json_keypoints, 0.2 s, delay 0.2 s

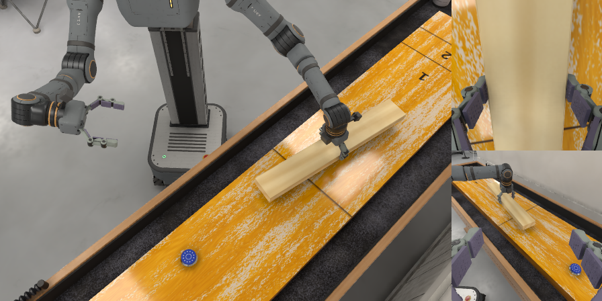R 601 -15 415, -4 96 -28, 100 4 0, 106. L 427 627 64, -13 18 -98, 82 57 0, 89. Camera 1157 302 1216, -52 -4 -85, -5 100 -2
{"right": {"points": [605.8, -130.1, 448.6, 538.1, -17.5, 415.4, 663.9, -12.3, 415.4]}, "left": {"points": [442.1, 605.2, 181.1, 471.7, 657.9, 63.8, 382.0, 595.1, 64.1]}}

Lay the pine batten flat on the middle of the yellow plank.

{"right": {"points": [605.5, -130.7, 448.5, 537.7, -18.1, 415.4, 663.6, -12.8, 415.4]}, "left": {"points": [509.2, 544.6, 182.9, 541.4, 590.2, 65.6, 453.7, 542.8, 65.4]}}
